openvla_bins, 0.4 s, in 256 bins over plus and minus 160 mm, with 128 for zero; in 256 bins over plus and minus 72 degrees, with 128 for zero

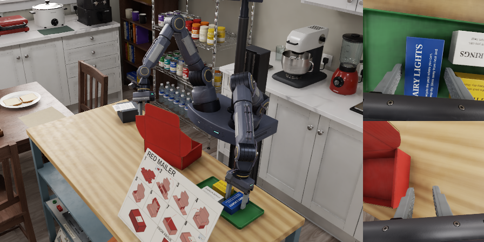R -195 -29 1995, 0 100 -5, -83 3 55, 30. L 221 326 1582, -12 91 39, -67 -37 64, 72. Base. Camera 1075, 2 -88 -48

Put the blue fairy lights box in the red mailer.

128 128 128 128 128 128 70 127 127 128 128 128 128 104 128 128 128
